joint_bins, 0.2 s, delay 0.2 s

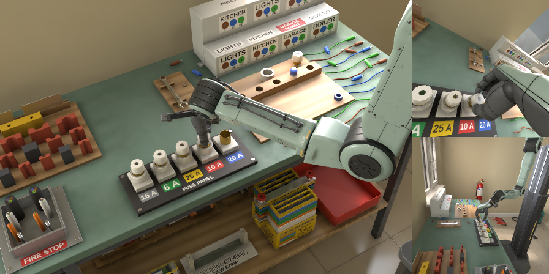R joints -33 1 95 -32 -77 62, 520 176 89, 0 1 -100, 90 -44 0, 24, tips 19 34 148, 31 77 150, 8 77 150, -14 52 67. Torso joints 832. Base. Camera -283 536 975, 64 -29 -71, -47 -88 -6

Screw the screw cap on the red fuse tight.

125 145 106 126 98 178 22 128 128 128 128 128 128 128 128 128 128 128 128 128 128 128 128
